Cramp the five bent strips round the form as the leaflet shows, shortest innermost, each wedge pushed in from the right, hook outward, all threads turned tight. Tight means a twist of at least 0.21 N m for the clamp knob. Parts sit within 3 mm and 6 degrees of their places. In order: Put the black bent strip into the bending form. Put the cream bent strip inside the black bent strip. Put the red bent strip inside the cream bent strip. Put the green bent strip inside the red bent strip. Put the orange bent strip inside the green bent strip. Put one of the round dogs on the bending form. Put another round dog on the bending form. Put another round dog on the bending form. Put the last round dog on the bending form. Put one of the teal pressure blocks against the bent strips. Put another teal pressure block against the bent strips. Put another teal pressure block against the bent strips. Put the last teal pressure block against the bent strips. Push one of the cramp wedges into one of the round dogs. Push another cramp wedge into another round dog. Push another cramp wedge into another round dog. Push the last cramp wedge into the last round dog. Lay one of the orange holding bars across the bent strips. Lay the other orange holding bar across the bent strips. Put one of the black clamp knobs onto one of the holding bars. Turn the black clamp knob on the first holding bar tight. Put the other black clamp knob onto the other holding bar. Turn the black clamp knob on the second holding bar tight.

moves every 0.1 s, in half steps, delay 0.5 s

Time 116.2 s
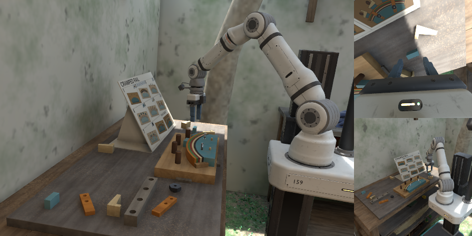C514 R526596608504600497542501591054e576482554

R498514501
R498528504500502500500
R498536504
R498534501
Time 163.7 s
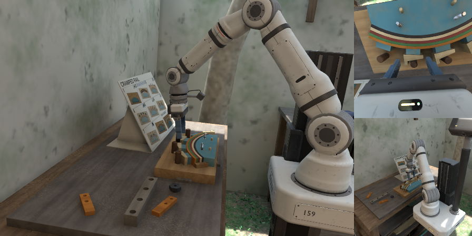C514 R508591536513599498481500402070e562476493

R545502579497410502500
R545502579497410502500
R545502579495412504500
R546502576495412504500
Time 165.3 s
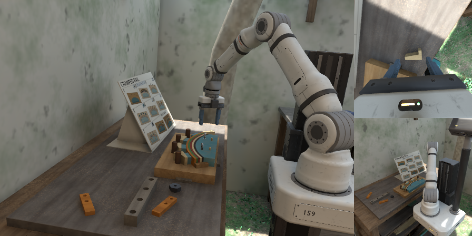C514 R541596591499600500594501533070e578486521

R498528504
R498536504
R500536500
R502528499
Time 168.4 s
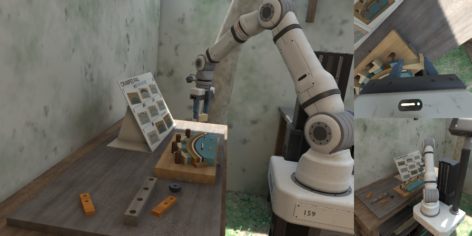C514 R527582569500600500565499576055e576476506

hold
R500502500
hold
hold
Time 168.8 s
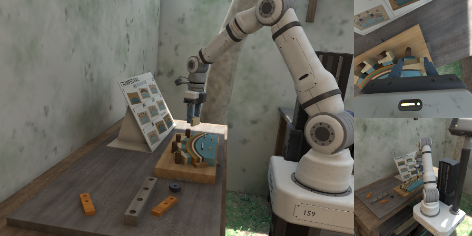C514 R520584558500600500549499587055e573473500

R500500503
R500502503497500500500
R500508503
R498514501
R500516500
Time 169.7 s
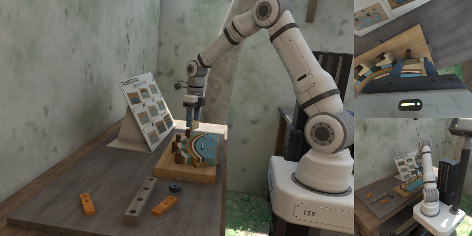C514 R519588559500600499549501587055e571475502

R500522500
R499520498
R499516498
R496512495
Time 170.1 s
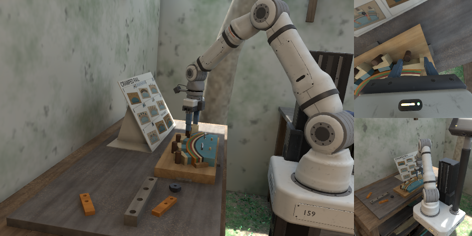C514 R519593559500600499549501587055e570477503

R497506492
R494502489
R493500488
R494500489
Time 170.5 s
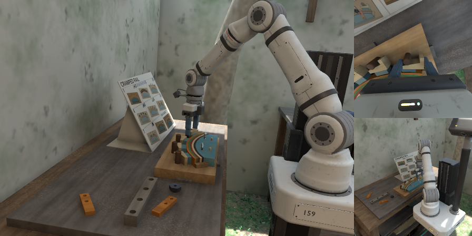C514 R519597558500600499549501587055e568479505

R495500491
hold
hold
hold
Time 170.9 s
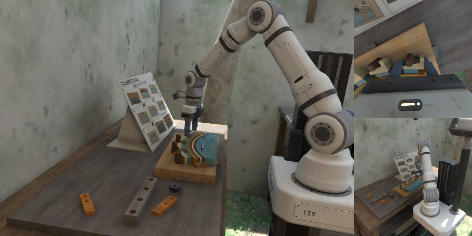C514 R518598557500600499549501587055e567479505

R500500500500500500513
hold
hold
hold
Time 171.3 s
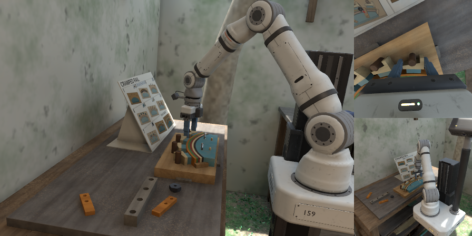C514 R518598555500600499549500587055e567479504

hold
hold
R500492500
R500478500
R498462494
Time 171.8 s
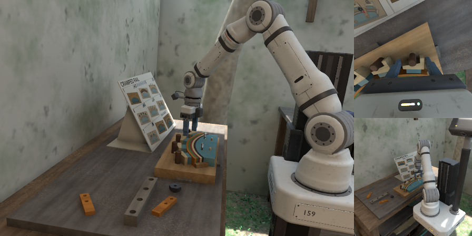C514 R518598555501600499549500587068e567479504

R497448482500498500500
R493448458500492500500
R488458426500484500500
R482472398500472500500
R480486382500460500500
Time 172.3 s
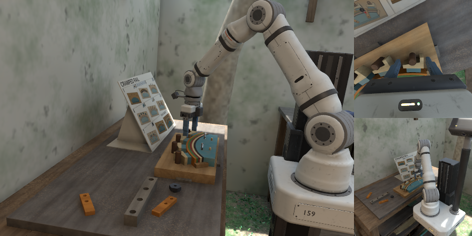C514 R518597555501600499549500587068e567478503

R478496376500454500500
R479500375500450500500
R479500375500450500500
R478500376498450501500
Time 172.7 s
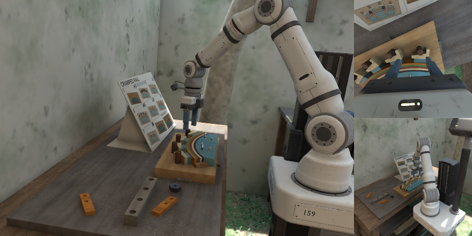C514 R516587547500600499544500590068e571472495

R478502376498450501500
R478504376498450501500
R476504374500450500500
R476504374499448498500
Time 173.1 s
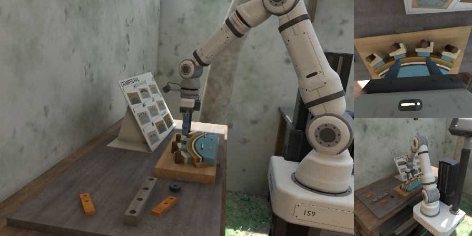C514 R512585521501600500513500599068e573466482

R476504374497448500500
R478504376498450501500
R476506377498450501500
R475508376498450501500
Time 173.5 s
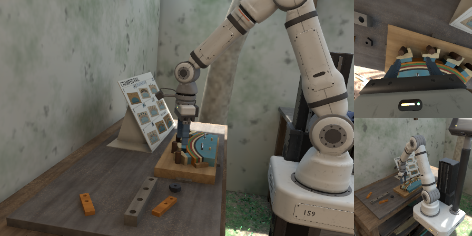C514 R507585494500600501477499597068e573463470

R476516377497452500500
R478526383497456500500
R480540402498466501500
R483552429498478501500
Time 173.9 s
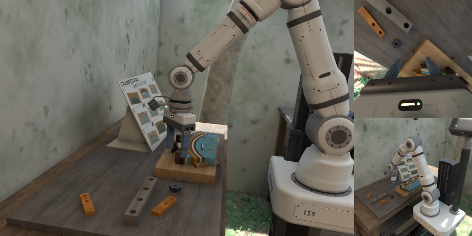C514 R503586468500600501443499582068e571463460

R491554459500490500500
R495544484500496500500
R499526496
R500510500
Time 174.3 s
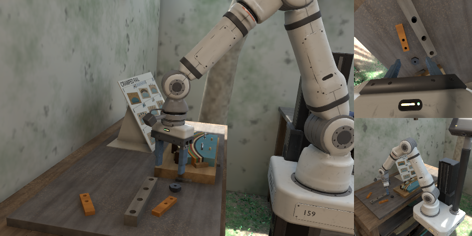C514 R498589442500600500418500557068e566466451

hold
hold
R498500501500500500470
hold
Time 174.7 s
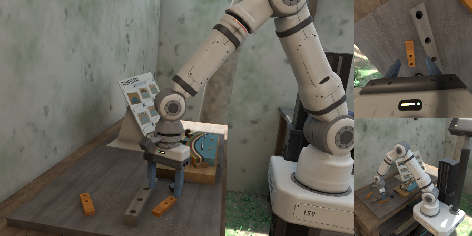C514 R496600431500600501412500548068e558471445

hold
hold
hold
hold
R502502499
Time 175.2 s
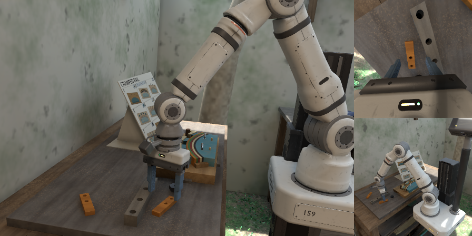C514 R496601431500600500412500548068e557472445

R505512496
R508522494
R505528494
R505530496
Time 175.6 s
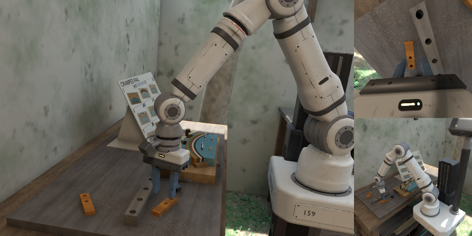C514 R496601432500600500412500548038e557472445

R502526499
R500518500
R500508500
R501504502
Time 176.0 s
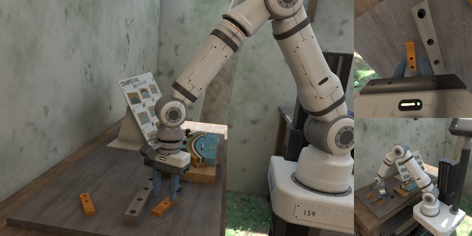C514 R497604431500600500412500548038e556472444

hold
hold
R500498500500500500462
hold
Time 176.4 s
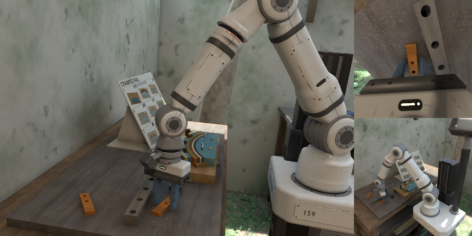C514 R498609430500600500412500548038e553475443

hold
hold
hold
hold
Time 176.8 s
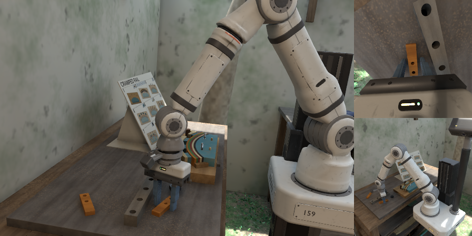C514 R498609430500600500412500548038e553475443

R500498500
R500480500
R500458500
R502428506500504500500
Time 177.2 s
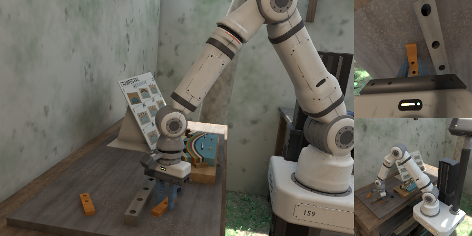C514 R498609430500600500412500548023e553475443

R507410515500508500500
R514410535500518500500
R524426557500528500500
R534450583499536498500
R541470602500540497500
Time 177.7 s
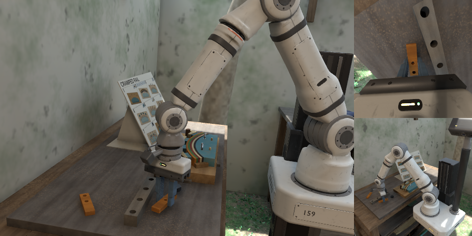C514 R498605430500600500412500548023e555473444

R545480614502544499500
R545484617503544500500
R546484619500544500500
R546486619500544500500
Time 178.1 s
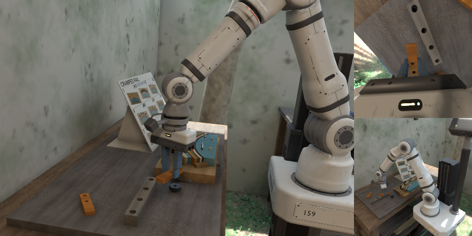C514 R500587438499600500419499559023e569465449

R546486619502546499500
R545488617502544499500
R541492612502540499500
R538500602502534499500
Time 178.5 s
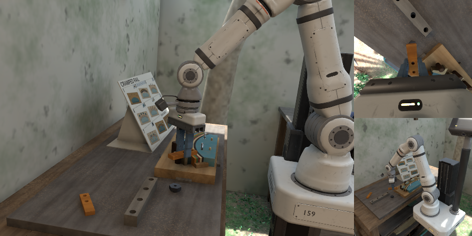C514 R509582461500600500441500581023e579460458

R530514578503522500500
R519526554503510500500
R508532527
R502530509
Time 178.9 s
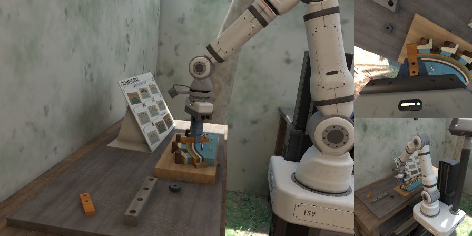C514 R519579486500600499470501595023e587458465

R500520500500500500500
hold
hold
hold
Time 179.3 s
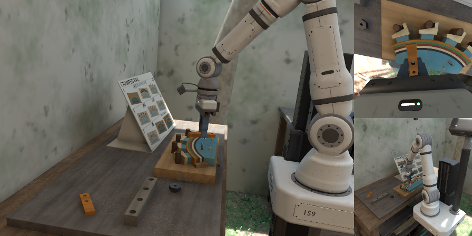C514 R525581503499600500487500599023e587459470

R498510501
R497522502
R498528501
R500528500
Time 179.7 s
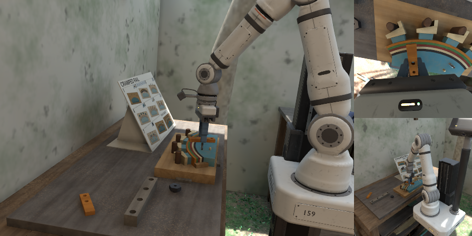C514 R526585504500600500487500599023e584460472

R500526500
R500522500
R500512500
R500504500
hold
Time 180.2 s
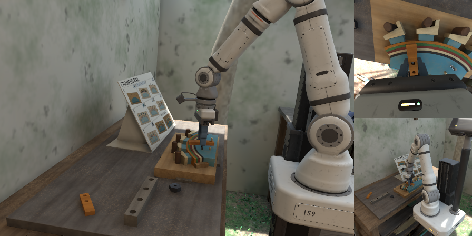C514 R525589504500600500487500599023e581461474

hold
R500500500
hold
hold
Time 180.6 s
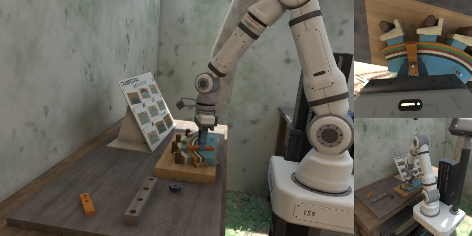C514 R525593504500600500487500599023e578462475

hold
R500500500500500500515
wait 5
R500494500
R500484500
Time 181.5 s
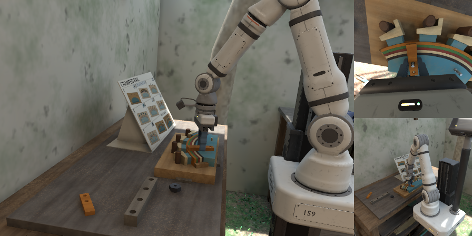C514 R525593504500600500487500599029e578462475

R498470497
R494458495
R482456483500496500500
R462466464500490500500
R438478442500476500500
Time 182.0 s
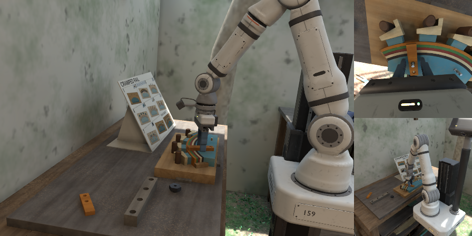C514 R525593504500600500487500599038e578462475

R419490424500456500500
R410498416500442500500
R406504411500434500500
R406506411500430500500
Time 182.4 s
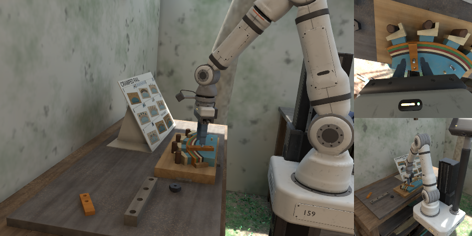C514 R524585503499600500486500599038e583460472

R406506411498428501500
R404506412498428501500
R404508412498430501500
R404508412500430500500
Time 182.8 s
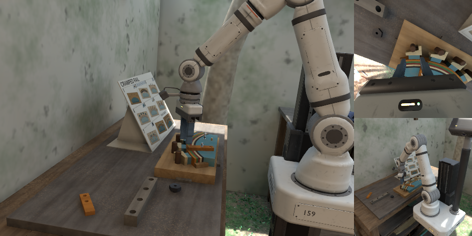C514 R508583488500600500459500591038e576462467

R406508411500430500500
R406508411498430501500
R404510412498430501500
R406514414498432501500
